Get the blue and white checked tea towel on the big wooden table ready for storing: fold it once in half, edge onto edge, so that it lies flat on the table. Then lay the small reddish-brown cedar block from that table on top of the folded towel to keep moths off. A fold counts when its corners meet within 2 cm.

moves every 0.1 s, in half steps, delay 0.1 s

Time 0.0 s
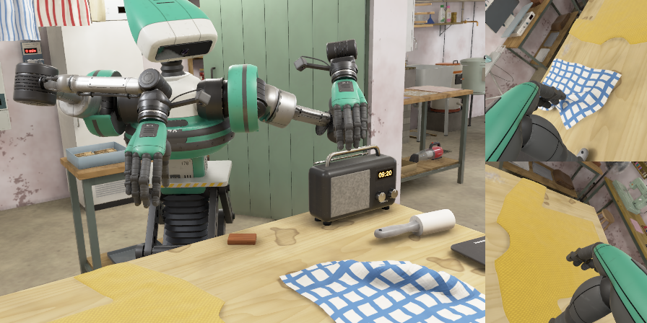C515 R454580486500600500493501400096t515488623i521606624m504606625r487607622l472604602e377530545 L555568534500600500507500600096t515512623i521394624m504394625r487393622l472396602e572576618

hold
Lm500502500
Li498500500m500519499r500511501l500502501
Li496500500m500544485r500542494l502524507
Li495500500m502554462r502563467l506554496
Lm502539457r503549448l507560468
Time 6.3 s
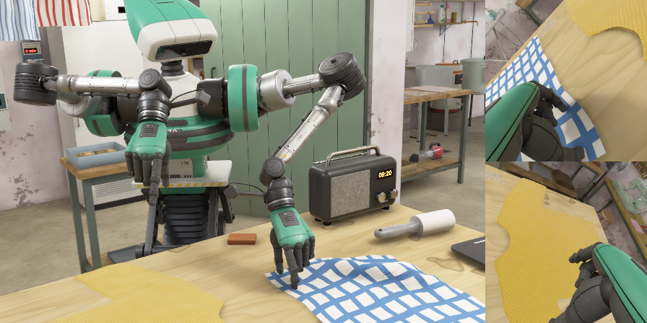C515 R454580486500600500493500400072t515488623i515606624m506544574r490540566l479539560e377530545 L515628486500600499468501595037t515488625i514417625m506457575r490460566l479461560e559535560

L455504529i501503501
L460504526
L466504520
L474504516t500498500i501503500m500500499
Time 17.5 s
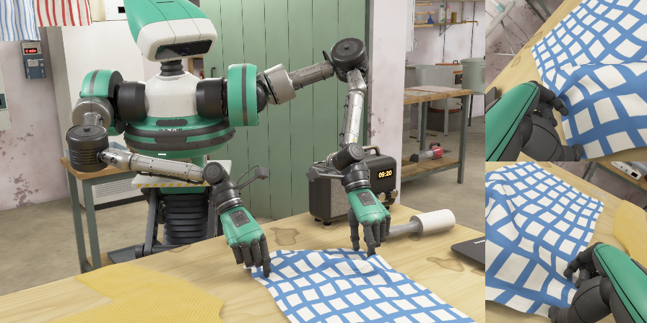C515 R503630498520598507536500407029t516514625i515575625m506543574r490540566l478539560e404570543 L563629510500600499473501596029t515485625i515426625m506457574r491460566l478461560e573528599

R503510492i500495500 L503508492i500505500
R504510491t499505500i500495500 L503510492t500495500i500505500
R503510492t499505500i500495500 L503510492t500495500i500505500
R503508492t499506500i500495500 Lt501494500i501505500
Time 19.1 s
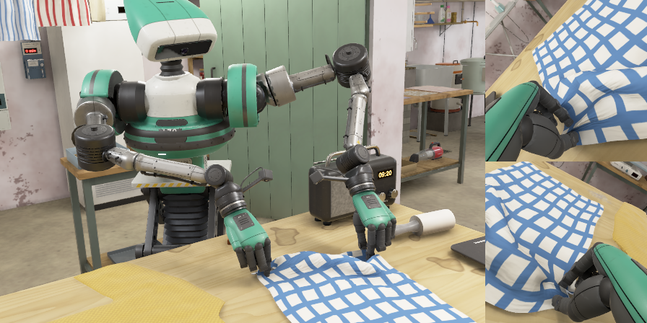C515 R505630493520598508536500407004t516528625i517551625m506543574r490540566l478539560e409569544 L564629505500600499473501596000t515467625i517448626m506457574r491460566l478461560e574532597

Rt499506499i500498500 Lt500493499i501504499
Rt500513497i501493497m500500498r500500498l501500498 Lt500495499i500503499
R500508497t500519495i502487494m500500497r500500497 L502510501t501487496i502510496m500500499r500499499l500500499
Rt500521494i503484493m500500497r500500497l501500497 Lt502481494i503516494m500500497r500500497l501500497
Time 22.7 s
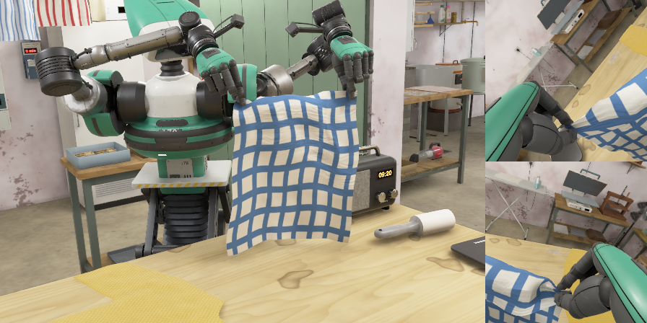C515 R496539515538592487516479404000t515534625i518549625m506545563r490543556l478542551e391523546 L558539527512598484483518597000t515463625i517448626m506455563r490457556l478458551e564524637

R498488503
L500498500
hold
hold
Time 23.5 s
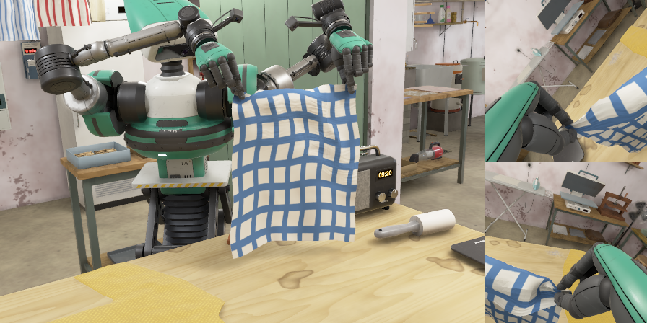C515 R496538515538592486516479404000t515534625i518549625m506545564r490543556l478542551e391522547 L558537527512598484482518597000t515463625i517448626m506455563r490457556l478458551e564524637

hold
hold
hold
hold
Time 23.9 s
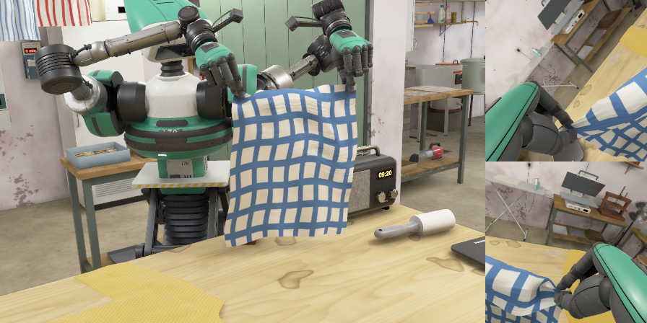C515 R496538515538592486516479404000t515534625i518549625m506545564r490543556l478542551e391522547 L558538527512598484482518597000t515463625i517448626m506455563r490457556l478458551e564524637

hold
hold
hold
hold
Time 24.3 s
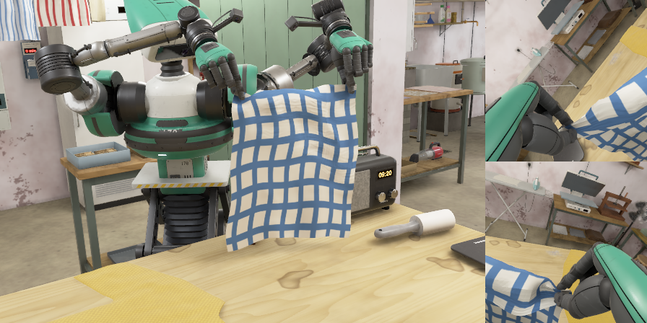C515 R496538515538592486516479404000t515534625i518549625m506545564r490543556l478542551e391522547 L558538527512598484482518597000t515463625i517448626m506455563r490457556l478458551e564524637

hold
hold
hold
hold
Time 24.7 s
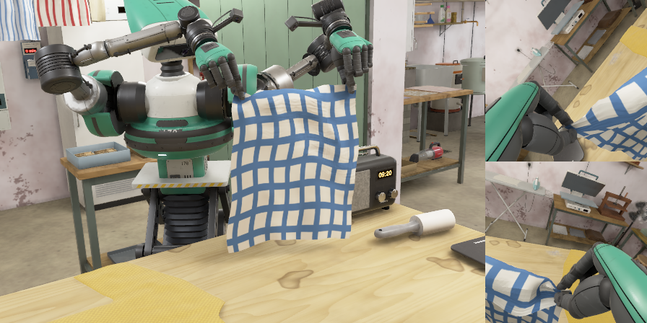C515 R496538515538592486516479404000t515534625i518549625m506545564r490543556l478542551e391522547 L558538527512598484482518597000t515463625i517448626m506455563r490457556l478458551e564524637

hold
hold
hold
hold
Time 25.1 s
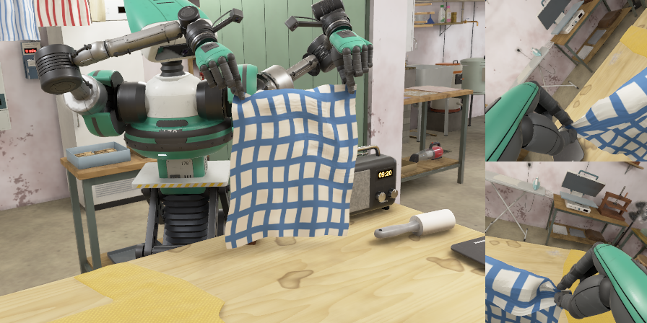C515 R496538515538592486516479404000t515534625i518549625m506545564r490543556l478542551e391522547 L558538527512598484482518597000t515463625i517448626m506455563r490457556l478458551e564524637

hold
hold
hold
hold
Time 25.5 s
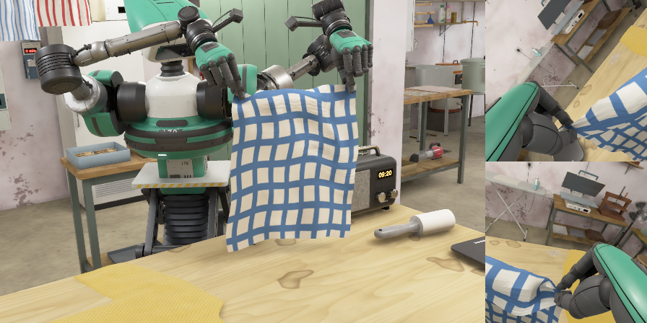C515 R496538515538592486516479404000t515534625i518549625m506545564r490543556l478542551e391522547 L558538527512598484482518597000t515463625i517448626m506455563r490457556l478458551e564524637

hold
R503512485 L503512485
R506528467502500501500 L506526467498502499500
R509546445502500504500 L510540448496502499500
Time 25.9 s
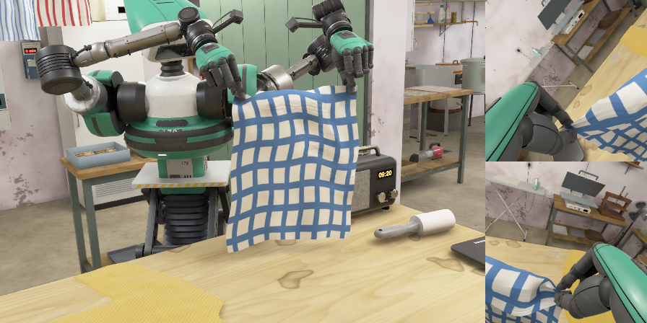C515 R496541511537592487516480403000t515534625i518549625m506545564r490543556l478542551e391524546 L559541523512598483483519597000t515463625i517448626m506455563r490457556l478458551e565524635

R513554433502500504500 L513548436494500498500
R515560427502500504500 L514552429494500498500
R515560427502500504500t501512496i501489495 L514554429494500498500
R515560427502500504500t501514496i501487495m500500499 L514554429494500498500
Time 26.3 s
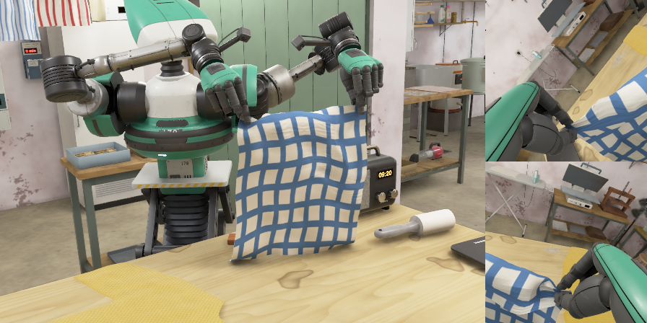C515 R499552498534593489517482403000t515534625i517548625m506545564r490543556l478542551e396529544 L561550511512597480483522596000t515463625i517448626m506455563r490457556l478458551e569524626

R512562428502500504500t502516495i503485494e532514496 L514556429494500498500
R512564428500500503500t502518494i503484493e528514498 L514558429
R512564430497502500500t502519494i503482492l500500499e530520496 L512560430496500499500
R513566433489502495500t502520493e523542492 L513564433
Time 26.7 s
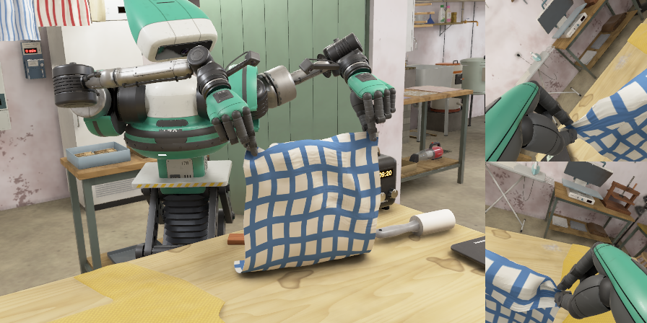C515 R502567482532594489517483403000t515534625i518548625m506545563r490543556l478542551e402534543 L564563494513597477483525596000t515463625i517448626m506455563r490457556l478458551e573528613

R511570436483500490500i503481491e511558488 L512568435497500500500
R509574438480500486500 L512568435499500502500
R508572440479500485500 L512568435
R510574441479500485500 L512574438502500501500
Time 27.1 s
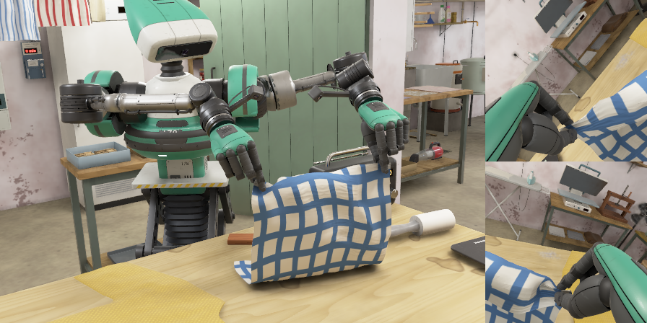C515 R504582469540589477515469406000t515535625i518548625m506545563r490543556l478542551e404545541 L566578481512597478483524596000t515463625i517448626m506455563r490457556l478458551e576540600

R510572441478500487500 L514572439
R510572441479500485500 L514570439
R510568444479500485500 L512568442500500500500
R508556454482500487500 L509556453
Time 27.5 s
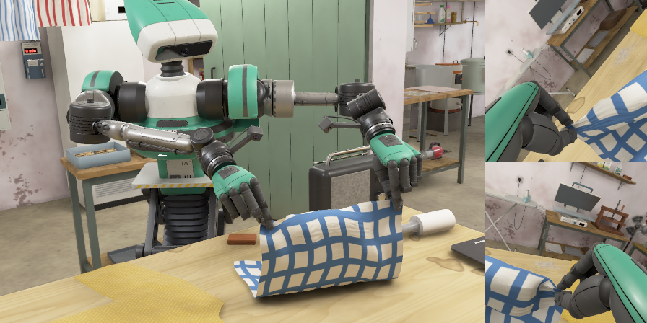C515 R506594458547582467512457411000t515535625i518548625m506545563r490543556l478542551e409557542 L569591470511597479483523596000t515463625i517448626m506455563r490457556l478458551e575559588

R506542467487502491500 L505540465500500500500
R503522482 L503520482
R502506497497500498500t501517495i502484493
R500498500t501512497i501489496 L502498501
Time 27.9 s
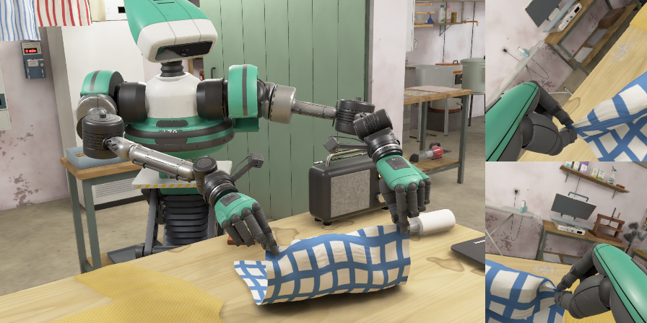C515 R507600454550578462510451413000t515534625i518548625m506545563r490543556l478542551e413562543 L570597466510597479483523596000t515463625i517448626m506455563r490457556l478458551e573565583

R499498502t501510497i501491496
Rl500500501
Rm500500501
hold
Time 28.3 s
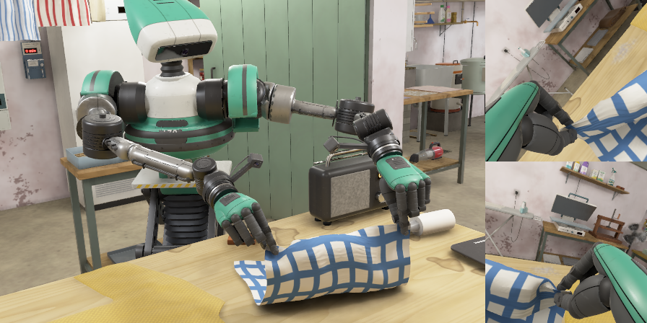C515 R507600453550578462510451414000t515533625i518548624m506545563r490543556l478542551e413562543 L570597466511597479483523596000t515463625i517448626m506455563r490457556l478458551e573565583

hold
Rt501512497 L499498502
hold
R499502504502500501500 L498502506
R498506513505500503500 L497508515502500501500
R493512524510500507500 L494514525505500503500
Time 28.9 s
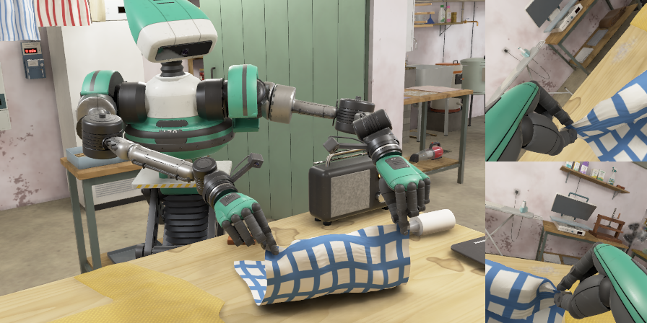C515 R507601455549579463511453412000t515533625i518548624m506545564r490543556l478542551e413562543 L569598468510597480483522596000t515463625i517448626m506455563r490457556l478458551e574564585

R490516535513502509500e476504495 L490518535507500505500
R488520545516502512500e473508496 L488524545508500503500
R488524552520500514500 L486528554509502504500
R485526556521500515500i501491496 L486532558511502505500
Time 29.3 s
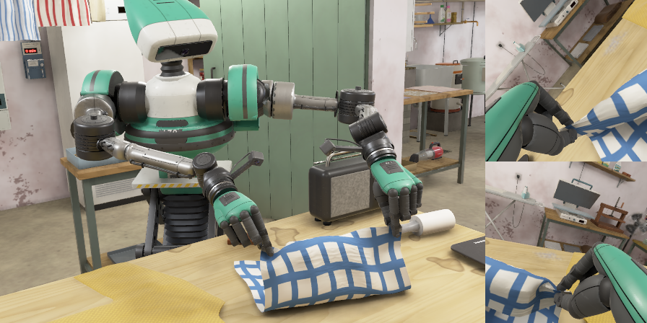C515 R504606465542587473513464408000t515533625i518548624m506545564r490543556l478542551e407562542 L567603477508599485483516597000t515463625i517448626m506455563r490457556l478458551e576555591

R486530558523500516500t501514496i501489496 L486534561511500505500
R485530560523500516500t502516495i502487495m500500499 L486536561511500505500
R485528560523500516500t502518495i503485494l501500500 L485534563511500505500
R484528557523500516500t502519494i503483493e491504499 L485534560511500505500
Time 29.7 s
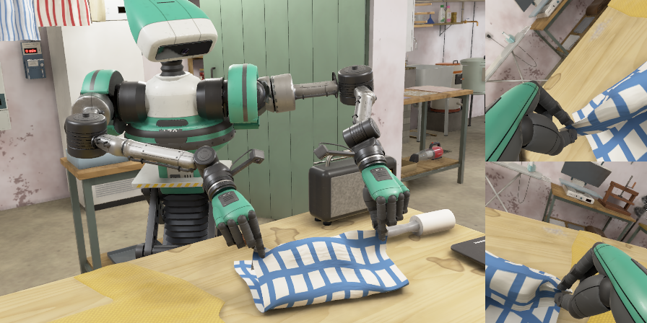C515 R501611476533593485516478404000t515534625i517548624m506545563r490543556l478542551e404561541 L564609488505599491483510598000t515463625i517448626m506455563r490457556l478458551e576542597

R485528556523500516500t502521493i503482492e494520501 L485534560511500505500
R488528552521500515500t502518494i503485493e496520502 L488532555511502505500
R491522545518500513500t501513496i501490496l500500499 L489526546509502504500
R490516535515502510500t501511497i501491496 L492518536508500503500
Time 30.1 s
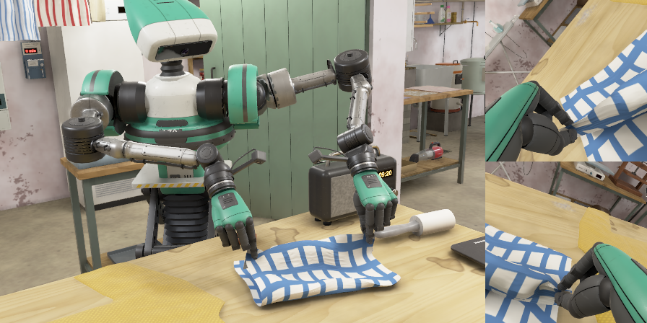C515 R498617488523597499517495402000t514535625i517549625m506545563r490543556l478542551e402564542 L561616500501600498483502599000t515463625i517448626m506455563r490457556l478458551e575534601

R493512527511500508500i502490496 L492514529505500503500
R496508517507500505500m500500501l500500501 L496510519503500502500
R499504509
hold
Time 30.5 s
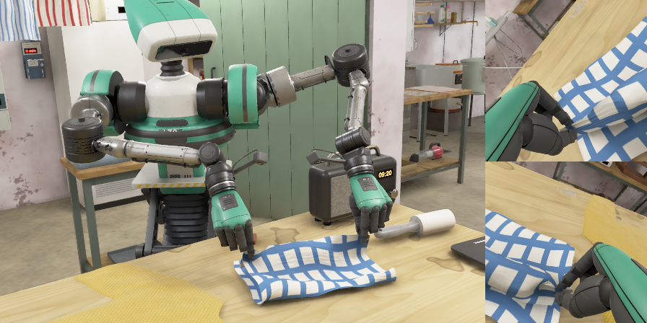C515 R497619491520598503517500401000t514535625i517550625m506545563r490543556l478542551e402564542 L561618503500600500483500599000t515463625i517448626m506455563r490457556l478458551e574531602

hold
hold
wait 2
R497492505 L499492504
R494486513 L500486510
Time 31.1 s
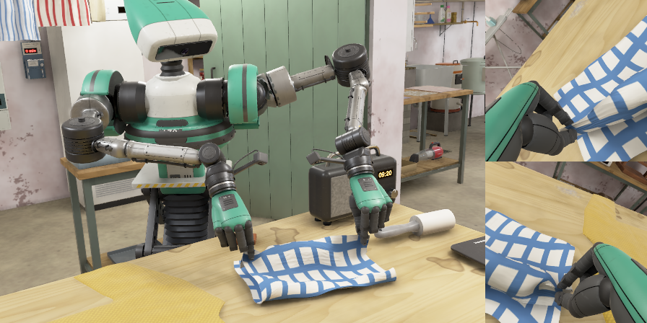C515 R497618491520598503517500401000t514535625i517550625m506545564r490543556l478542551e402563542 L561618504500600500483500599000t515463625i517448626m506455563r490457556l478458551e574531602

R489484522 L501484520
R489488534 L500488527
R490494539 L495494531
R492500539 L494498530
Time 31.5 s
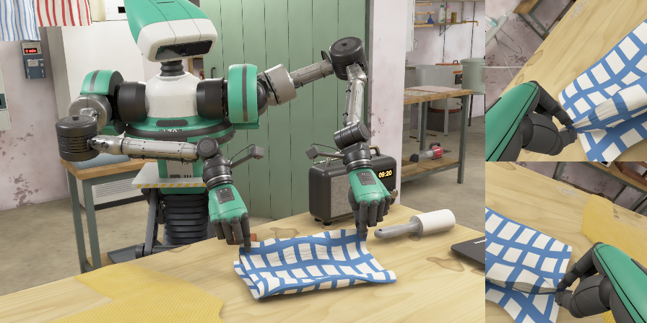C515 R495616497520598503517499401000t514535625i517550625m506545564r490543556l478542551e398562541 L560615508500600500483500599000t515463625i517448626m506455563r490457556l478458551e573526605

R493502531502500501500 L494502525
R495502524 L496502519
R498502513
hold
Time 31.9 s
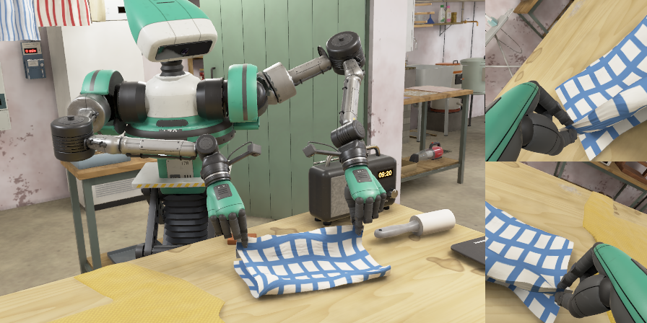C515 R494616502520598503517500401000t514535625i517550625m506545564r490543556l478542551e396562541 L559616512500600500483500599000t515463625i517448626m506455563r490457556l478458551e572523608

L500500500
hold
hold
hold
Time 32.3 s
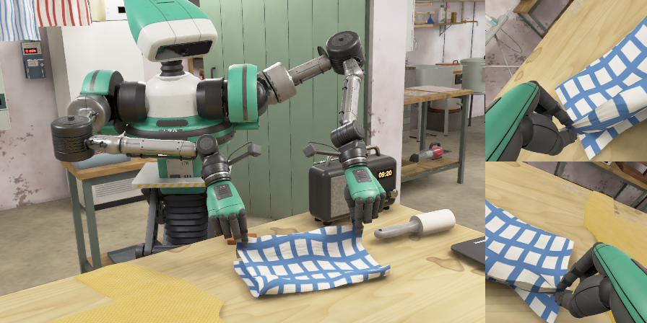C515 R494616502520598504517500401000t514535625i517550625m506545564r490543556l478542551e396562541 L560616512500600500483500599000t515463625i517448626m506455563r490457556l478458551e572523608

hold
R502504494 L499504494
R506512487 L500512490
R508518486 L499518487
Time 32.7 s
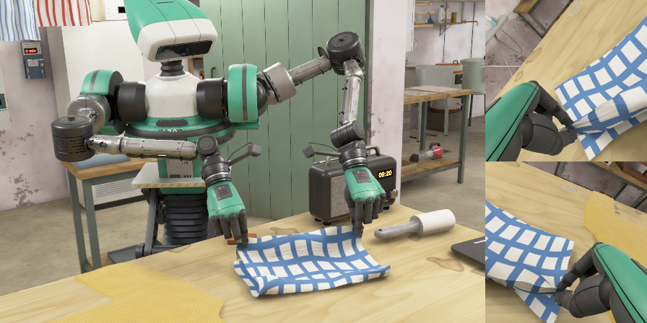C515 R495617501520598504517500401000t514535625i517550625m506545564r490543556l478542551e397563541 L559617511500600500483500599000t515463625i517448626m506455563r490457556l478458551e572525607

R508520486 L499522487
R505520489 L500522490
R504520491 L499520492
R501512496
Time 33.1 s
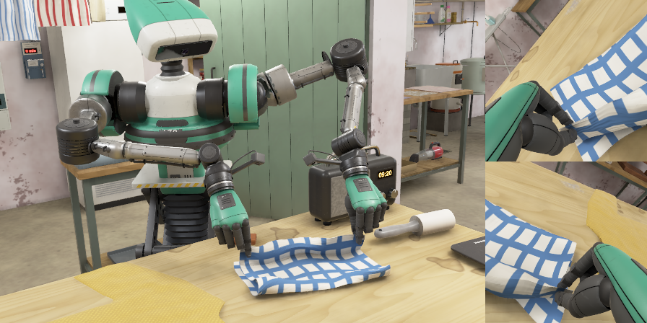C515 R496622499520598504517501401000t514535625i517550625m506545564r490543556l478542551e399565541 L559621509500600500483500599000t515463625i517448626m506455563r490457556l478458551e574529604

hold
L500500500
hold
hold
R499504504 L499504504
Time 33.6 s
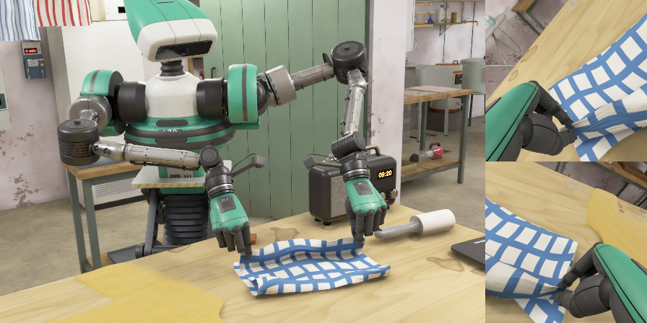C515 R496622499520598504517500401000t514535625i517550625m506545564r490543556l478542551e399565542 L559622509500600500483500599000t515463625i517448626m506455563r490457556l478458551e574530604

R500510507 L499508509
R498516506e498518503 L499514509
R498516503e498526506 L500516503
R500518497e501528506 L500518497
